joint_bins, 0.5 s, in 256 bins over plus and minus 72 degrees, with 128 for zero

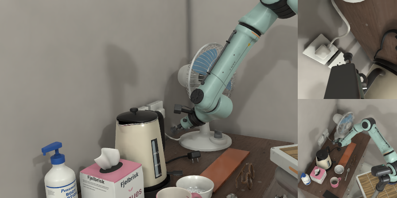R joints -10 67 31 98 -5 -32 82, 864 304 97, 57 62 -54, -63 -9 -77, 40. Camera -176 575 454, 96 -17 -22, -19 -98 -5

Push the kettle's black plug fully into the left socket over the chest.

93 115 87 117 176 183 144 255
